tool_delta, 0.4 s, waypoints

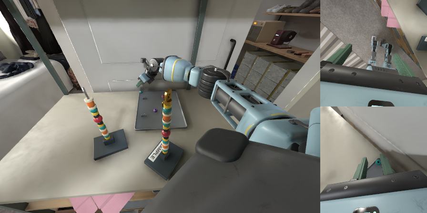R -133 380 681, -58 73 34, 50 -1 87, 33. L -267 178 -62, 0 100 0, 73 0 68, 110. Base. Head -43 40. Camera 465, 0 65 76, 100 0 0

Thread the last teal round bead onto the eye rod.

R483512526497500502500 L500500500 B500500500 E501500
